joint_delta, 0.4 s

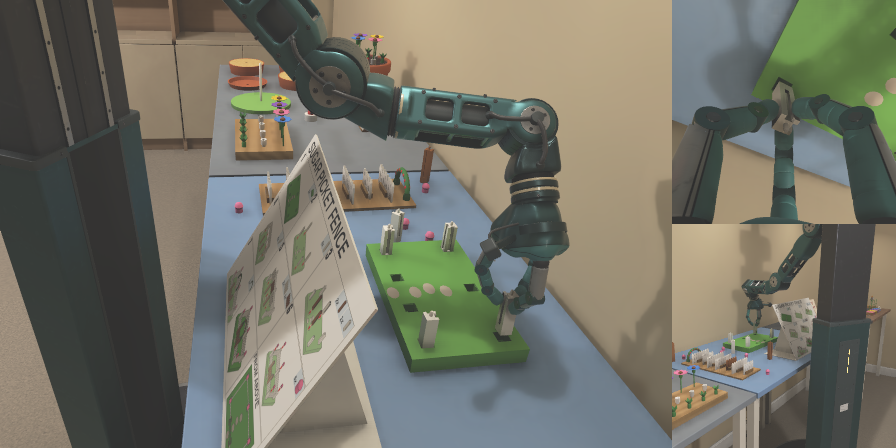R joints -11 36 52 -39 -78 -101, 591 31 98, 0 0 -100, -45 89 0, 15, tips 0 -14 151, 15 9 151, -14 8 152. Torso joints 797. Base. Camera 504 -611 559, -24 83 -51, 95 30 5

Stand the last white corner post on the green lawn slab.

R512523450520520492485t500508496i486494492m515493492 B500500500
